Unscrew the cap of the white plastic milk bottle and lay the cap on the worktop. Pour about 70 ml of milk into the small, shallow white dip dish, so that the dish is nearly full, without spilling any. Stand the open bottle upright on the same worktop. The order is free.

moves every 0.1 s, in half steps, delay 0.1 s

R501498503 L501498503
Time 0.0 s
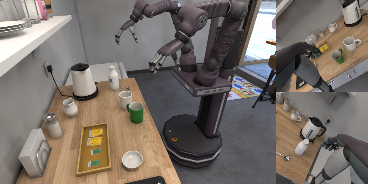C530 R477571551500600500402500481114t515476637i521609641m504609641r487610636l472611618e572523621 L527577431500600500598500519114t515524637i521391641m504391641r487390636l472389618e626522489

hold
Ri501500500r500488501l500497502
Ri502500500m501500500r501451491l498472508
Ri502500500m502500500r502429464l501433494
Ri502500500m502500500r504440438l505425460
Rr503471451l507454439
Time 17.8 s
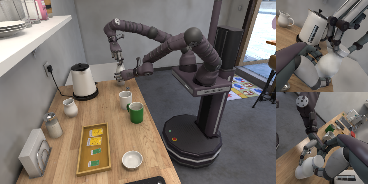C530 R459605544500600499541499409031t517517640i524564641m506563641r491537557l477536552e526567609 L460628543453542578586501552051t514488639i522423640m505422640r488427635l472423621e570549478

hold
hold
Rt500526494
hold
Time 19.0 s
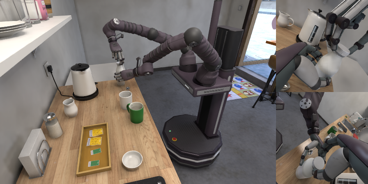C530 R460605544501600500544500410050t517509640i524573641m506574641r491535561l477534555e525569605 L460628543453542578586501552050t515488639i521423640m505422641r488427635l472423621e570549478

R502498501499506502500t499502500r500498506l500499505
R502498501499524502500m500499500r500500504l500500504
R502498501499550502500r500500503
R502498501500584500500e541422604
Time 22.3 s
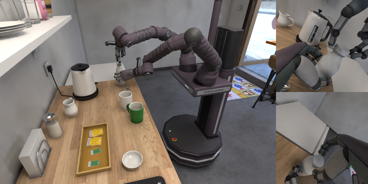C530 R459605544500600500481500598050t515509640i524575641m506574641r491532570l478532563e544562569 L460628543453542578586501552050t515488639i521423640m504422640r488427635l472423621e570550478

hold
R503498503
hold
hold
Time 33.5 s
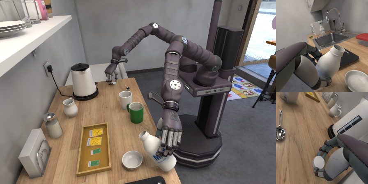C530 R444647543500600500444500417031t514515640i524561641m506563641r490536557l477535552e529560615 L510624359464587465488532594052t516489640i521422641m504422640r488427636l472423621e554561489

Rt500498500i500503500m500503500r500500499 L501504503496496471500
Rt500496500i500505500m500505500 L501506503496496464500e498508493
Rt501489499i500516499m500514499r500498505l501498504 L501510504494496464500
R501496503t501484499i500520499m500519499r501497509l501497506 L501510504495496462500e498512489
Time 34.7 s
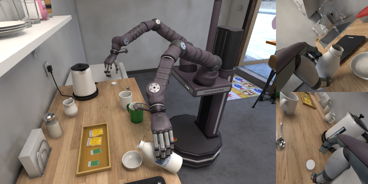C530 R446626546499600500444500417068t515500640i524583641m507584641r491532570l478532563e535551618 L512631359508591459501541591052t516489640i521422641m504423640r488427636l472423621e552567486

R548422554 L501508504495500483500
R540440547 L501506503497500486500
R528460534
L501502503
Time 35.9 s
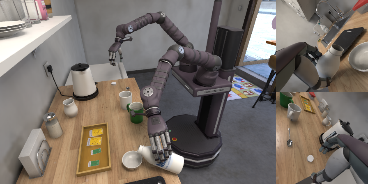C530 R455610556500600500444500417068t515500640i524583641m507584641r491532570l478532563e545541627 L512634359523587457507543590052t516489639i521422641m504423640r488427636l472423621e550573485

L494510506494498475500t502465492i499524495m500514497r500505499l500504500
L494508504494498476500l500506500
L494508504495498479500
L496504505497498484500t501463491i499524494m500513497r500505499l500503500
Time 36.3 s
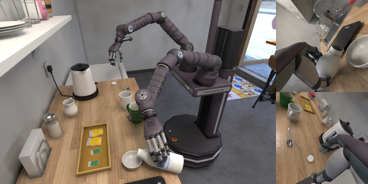C530 R454610556500600500444500417068t515500640i524583641m507584641r491532570l478532563e545541627 L512637359535583456511543589051t516489640i521423641m504424641r488429636l472427621e549578483

L499504504498498487500
hold
hold
Li498524494m500513497r500504499l500501500
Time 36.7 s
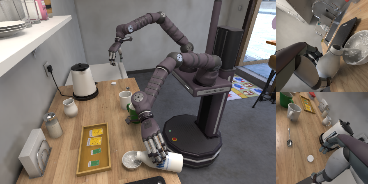C530 R455610556500600500444500417068t515500640i524583641m507584641r491532570l478532563e545541627 L511638359541579455514543589051t517490640i522424641m504425641r487430636l472429621e548582482

hold
hold
hold
hold
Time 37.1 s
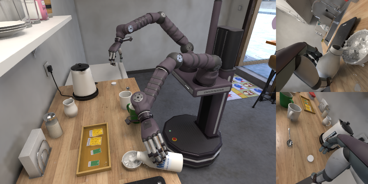C530 R455610556500600500444500417068t515500640i524583641m507584641r491532570l478532563e545541627 L511638359542579455514543589050t517490640i520424641m503425641r487431636l472430621e548583481

hold
hold
L501496503
hold
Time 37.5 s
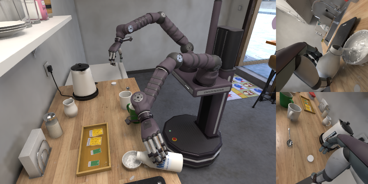C530 R454610556500600500444500417068t515500640i524583641m507584641r491532570l478532563e545541627 L511638359542579455514543589050t517490640i520424641m503425641r487431636l472430621e548583481

hold
hold
hold
hold
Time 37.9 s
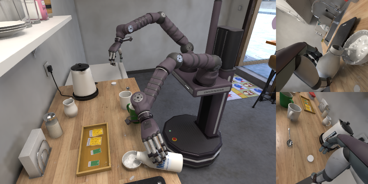C530 R454610556500600500444500417068t515500640i524583641m507584641r491532570l478532563e545541627 L511638359542579455514543589050t517490640i520424641m503425641r487431636l472430621e548583481

L503496503499500497500
hold
hold
L501494503
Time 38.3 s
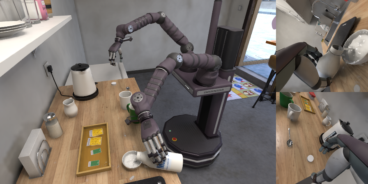C530 R454610556500600500444500417068t515500640i524583641m507584641r491532570l478532563e545541627 L511638359543579455514543589050t517490640i520424641m503425641r487431636l472430621e548583481

hold
hold
hold
hold
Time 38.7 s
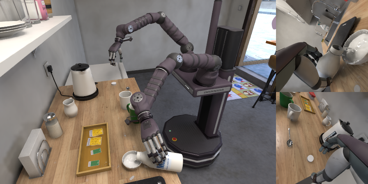C530 R454610556500600500444500417068t515500640i524583641m507584641r491532570l478532563e545541627 L511638359543578455514543589050t517490640i520424641m503425641r487431636l472430621e548583481

hold
L503494503499500497500
hold
L501494504
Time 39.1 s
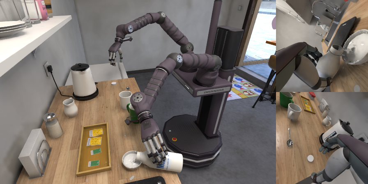C530 R454610556500600500444500417068t515500640i524583641m507584641r491532570l478532563e545541627 L511638359543578455514543589050t517490640i520424641m503425641r487431636l472430621e548583481

hold
hold
hold
hold
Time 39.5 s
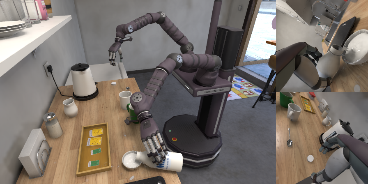C530 R454610556500600500444500417068t515500640i524583641m507584641r491532570l478532563e545541627 L511638359543578455515544589050t517490640i520424641m503425641r487431636l472430621e548584481

hold
hold
hold
hold
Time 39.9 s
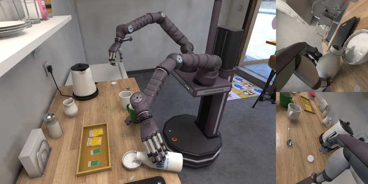C530 R454610556500600500444500417068t515500640i524583641m507584641r491532570l478532563e545541627 L511638359543578455515544589050t517490640i520424641m503425641r487431636l472430621e548584481

hold
hold
hold
hold
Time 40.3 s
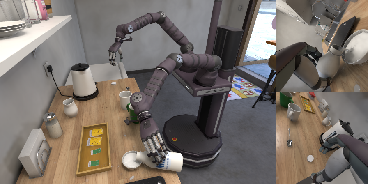C530 R454610556500600500444500417068t515500640i524583641m507584641r491532570l478532563e545541627 L511638359543578455515544589050t517490640i520424641m503425641r487431636l472430621e548584481

hold
hold
hold
hold
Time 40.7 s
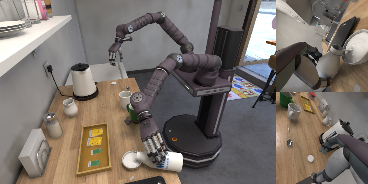C530 R454610556500600500444500417068t515500640i524583641m507584641r491532570l478532563e545541627 L511638359543578455515544589050t517490640i520424641m503425641r487431636l472430621e548584481

L503494503499500497500
hold
hold
hold
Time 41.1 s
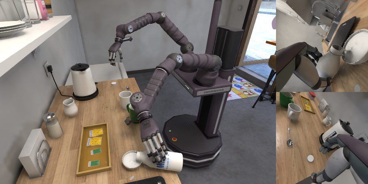C530 R454610556500600500444500417068t515500640i524583641m507584641r491532570l478532563e545541627 L511638359544577455515544589050t517490640i520424641m503425641r487431636l472430621e548584481

L501496503
hold
hold
hold
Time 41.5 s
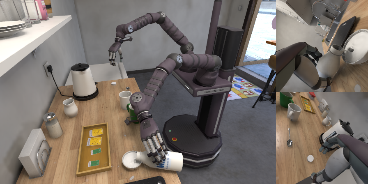C530 R454610556500600500444500417068t515500640i524583641m507584641r491532570l478532563e545541627 L511638359544577454515544589050t517490640i520424641m503425641r487431636l472430621e548584481

hold
hold
hold
hold
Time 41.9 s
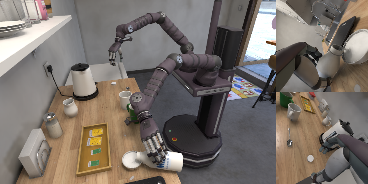C530 R454610556500600500444500417068t515500640i524583641m507584641r491532570l478532563e545541627 L511638359544577454515544589050t517490640i520424641m503425641r487431636l472430621e548584481

L501494503501500498500
hold
hold
hold
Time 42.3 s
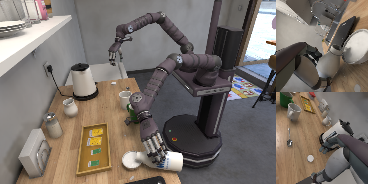C530 R454610556500600500444500417068t515500640i524583641m507584641r491532570l478532563e545541627 L511638359545577455515543589050t517490640i520424641m503425641r487431636l472430621e548584481

L501494503498500499500
hold
hold
hold
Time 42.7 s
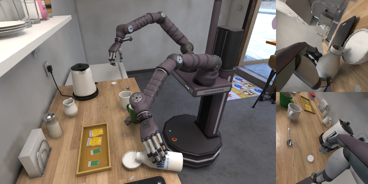C530 R454610556500600500444500417068t515500640i524583641m507584641r491532570l478532563e545541627 L511637359545577455516543589050t517490640i520424641m503425641r487431636l472430621e548584481

hold
L503492503501500509500
L503488503503500520500
L499478504507500532500
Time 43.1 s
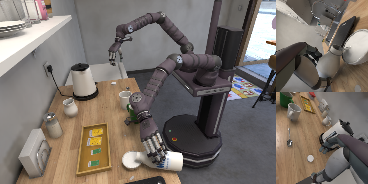C530 R454610556500600500444500417068t515500640i524583641m507584641r491532570l478532563e545541627 L511637359545577454515544589050t517490640i520424641m503425641r487431636l472430621e548584481

L495470507508500541500
L496458505511500546500
L498452506510500548500
L503454503508500543500t501461490m501513496r501504499l500501500
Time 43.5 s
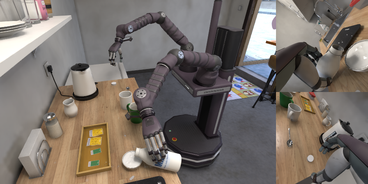C530 R455610556500600500444500417068t515500640i524583641m507584641r491532570l478532563e545541627 L509635360528586458507542590050t517490640i520424641m503425641r487431636l472430621e550576482

L503462503507500534500
L503476503503500522500
L503486503502500511500
hold
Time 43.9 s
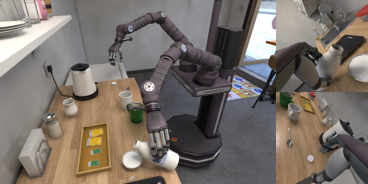C530 R455610556500600500444500417068t515500640i524583641m507584641r491532570l478532563e545541627 L509629360509592461498539592050t517490640i520424641m504425641r488431636l472431621e553568484

hold
L501494503
hold
hold
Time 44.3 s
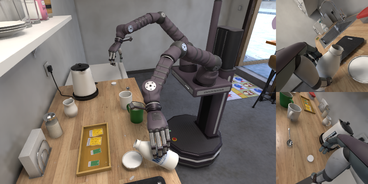C530 R454610556500600500444500417068t515500640i524583641m507584641r491532570l478532563e545541627 L509629360508592462498539592050t517490640i520424641m504425641r488431636l472431621e553567484

hold
hold
hold
hold
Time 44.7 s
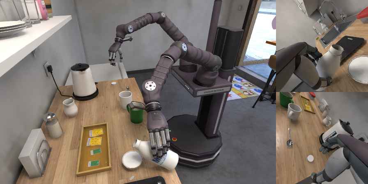C530 R455610556500600500444500417068t515500640i524583641m507584641r491532570l478532563e545541627 L508629360508592462498539592050t517490640i520424641m504425641r488431636l472431621e553568484

hold
L502490511502502507500
L503482522505504517500
L503472537509506529500
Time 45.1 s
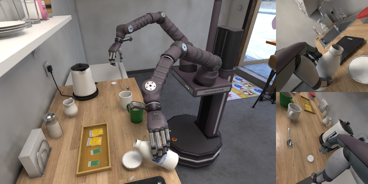C530 R454610556500600500444500417068t515500640i524583641m507584641r491532570l478532563e545541627 L508629360508592462498539592050t517490640i520424641m504425641r488431636l472431621e553567484

L504466546512508536500
L504466553514510543500
L503468556515510546500
L502474558515510546500
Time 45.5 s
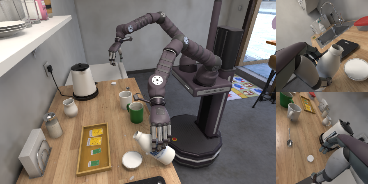C530 R455610556500600500444500417068t515500640i524583641m507584641r491532570l478532563e545541627 L507625366490594467495533594050t517490640i520424641m504425641r488431636l472431621e556558489

L501478562515510546500
L501484562515510546500
L499490566517510547500
L499492566517510547500
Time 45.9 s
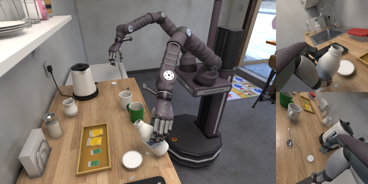C530 R454610556500600500444500417068t515500640i524583641m507584641r491532570l478532563e545541627 L506622377462589476493523597050t517490640i520424641m504425641r488431636l472431621e561548497

L501494566515510546500
L499494566515510546500e521472518
L500498564515510546500
L500504559516510544500
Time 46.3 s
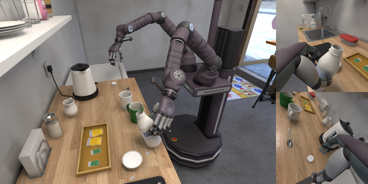C530 R455610556500600500444500417068t515500640i524583641m507584641r491532570l478532563e545541627 L504621386442580485494514599050t517490640i520424641m504425641r488431636l472431621e564543500

L500516553515510542500
L501528543510508536500
L502536530509506527500
L501536520506504517500
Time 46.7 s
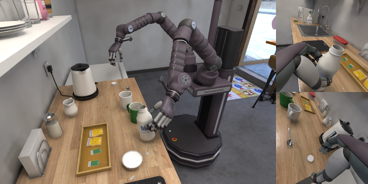C530 R455610556500600500444500417068t515500640i524583641m507584641r491532570l478532563e545541627 L503622395425565494497506600050t517490640i520424641m504425641r488431636l472431621e567541500

L502528511
L502520507
L503512503
hold
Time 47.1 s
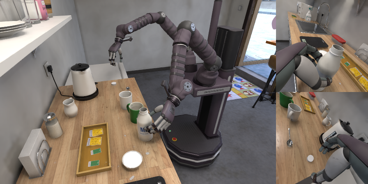C530 R454610556500600500444500417068t515500640i524583641m507584641r491532570l478532563e545541627 L502627397420560497498503600050t517490640i520424641m504425641r488431636l472431621e565543498

hold
hold
R502498501 L502500501500500500500t500470494i500519495m500510497r500503499
Lt500490499i500506499m500504499r500501500
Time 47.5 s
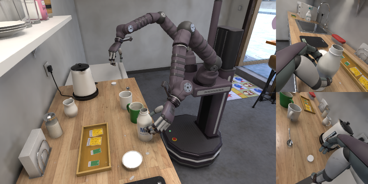C530 R455610556500600500444500417068t515500640i524583641m507584641r491532570l478532563e545541627 L502628397420559497498503600050t517490640i520424641m504425641r488431636l472431621e565544497

Lt500501500i500499500m500499500r500499500l500499500
Lt500503500i499497500m500497500r500497500l500496500
Lt499504500i499495500m500495500r500494500l500494500
Lt498516499i500485499m500484499r500482500l500479500
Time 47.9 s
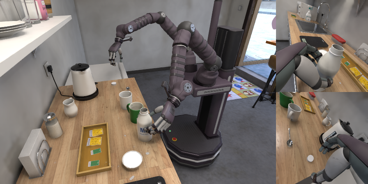C530 R455610556500600500444500417068t515500640i524583641m507584641r491532570l478532563e545541627 L502628397420559497498503600056t518493640i521421641m504423641r488430636l472430621e565544497

Lt497528498i500474499m500474499r500473500l500473500
Lt498521498i501483499m501482499r500477500
Lt499508499i500494499
L501498503t500498501m500501500l500495499
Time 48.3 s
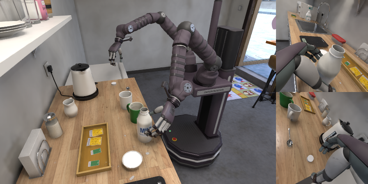C530 R455610556500600500444500417068t515500640i524583641m507584641r491532570l478532563e545541627 L502628397420559497498503600104t515518639i521398641m504400640r487404636l472402621e565544497

Lt500497501
hold
hold
hold
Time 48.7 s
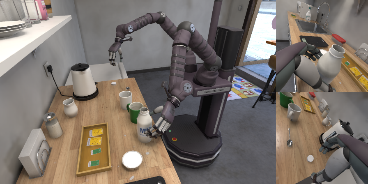C530 R455610556500600500444500417068t515500640i524583641m507584641r491532570l478532563e545541627 L502628397420559497498503600100t515516640i520400640m504401640r487400636l472398621e565544497

L502496501
hold
hold
hold
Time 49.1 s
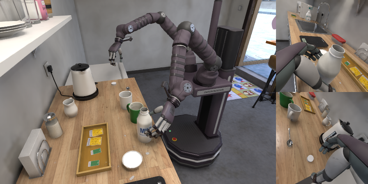C530 R455610556500600500444500417068t515500640i524583641m507584641r491532570l478532563e545541627 L502628397420559497498503600100t515516640i520400640m504401640r487400636l472398620e565544497

hold
hold
L506494502
L518486502e505492504
